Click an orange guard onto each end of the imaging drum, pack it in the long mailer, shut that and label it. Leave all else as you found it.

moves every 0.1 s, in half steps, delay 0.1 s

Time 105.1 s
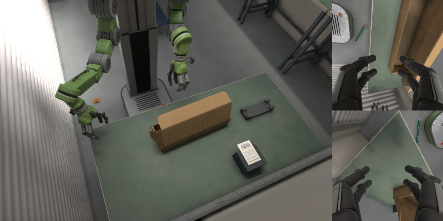C561 R425729351526594477533514593076t519453647i518545647m482544646r482455647e423703434 L525712406500594465551470419052t518534647i518466647m482466647r482534647e525698491

R420470493492540529500
R434476495494532524500
R453482497496524518500
R474488499497514512500
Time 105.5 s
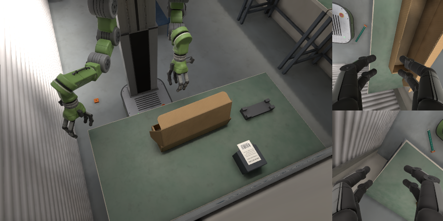C561 R407723349499595468554528579076t519453647i518545647m482545647r482455647e423703434 L525712407500594466551471419052t518534647i518466647m482466647r482534647e525698491

hold
hold
hold
B498501497
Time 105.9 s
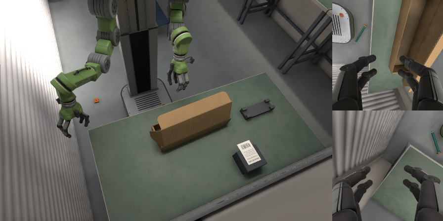C561 R403722348492594467558532575076t519454647i518545647m482545646r482454647e423703434 L525712407500594466551471419052t518534647i518466647m482466647r482534647e525698491

B492505489
B484510476
B476515463
B468519452
